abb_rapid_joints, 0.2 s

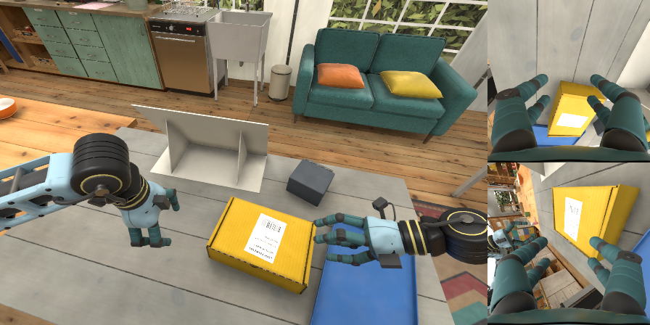R joints 54 110 -87 139 -32 32 -94, 313 -189 951, 28 79 -55, -18 -52 -84, 59, tips 19 -38 131, 19 38 131, -19 38 131, -19 -38 131. L joints 74 55 -73 132 -101 92 65, 380 162 962, 14 -10 -99, 98 -15 15, 60, tips 19 39 131, 19 -38 131, -19 -38 131, -19 38 131. Torso joints 690. Base. Head -6 46. Camera 132 17 1394, 69 -8 -72, -10 -99 2
T_ROB_R: MoveAbsJ [53.7,110.0,-87.1,138.9,-31.5,31.6,-94.5], vmax, fine, tool0;
T_ROB_R: g_MoveTo 59.1;
T_ROB_R: Set_thumb [18.6,-37.8,131.2];
T_ROB_R: Set_index [18.6,37.5,130.9];
T_ROB_R: Set_middle [-18.6,38.4,131.1];
T_ROB_R: Set_ring [-18.6,-38.0,130.9];
T_ROB_L: MoveAbsJ [74.1,55.5,-73.3,132.4,-101.0,91.9,65.2], vmax, fine, tool0;
T_ROB_L: g_MoveTo 59.8;
T_ROB_L: Set_thumb [18.7,38.5,131.0];
T_ROB_L: Set_index [18.6,-37.5,130.9];
T_ROB_L: Set_middle [-18.6,-37.8,131.1];
T_ROB_L: Set_ring [-18.6,38.1,130.9];
Set_torso [690.2];
Set_base [0.0,0.0,0.0];
Set_head [-5.8,45.9];

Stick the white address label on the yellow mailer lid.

Stop;
